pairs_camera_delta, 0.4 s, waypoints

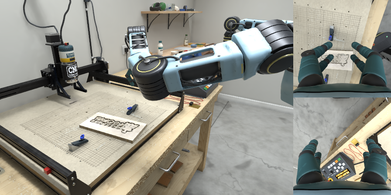R 404 -145 1003, 1 92 40, -98 9 -18, 112, tips 19 -66 131, 19 66 131, -19 66 131, -19 -66 131. L -28 -67 879, 4 77 63, 91 24 -34, 44, tips 19 30 131, 19 -31 131, -19 -31 131, -19 31 131. Camera 481, 0 -92 -40

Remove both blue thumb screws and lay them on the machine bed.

R: position x=+0 y=+0 z=+0 rotation rx=+0.0 ry=+0.0 rz=+0.1 | L: position x=-45 y=+72 z=+123 rotation rx=+5.4 ry=+9.3 rz=+4.7 grip=+4 thumb thumb_x=+0 thumb_y=+2 thumb_z=+0 index index_x=+0 index_y=-2 index_z=+0 middle middle_x=+0 middle_y=-2 middle_z=+0 ring ring_x=+0 ring_y=+2 ring_z=+0
